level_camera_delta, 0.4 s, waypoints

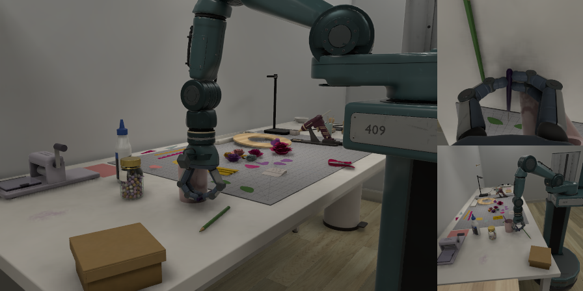R -39 264 741, -1 100 -2, -93 0 36, 4, tips 0 -11 107, 10 9 108, -10 7 108. Camera 289, 0 19 98, 100 0 0

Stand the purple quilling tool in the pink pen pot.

R495423503476501510496t500503498i500498499m500497499
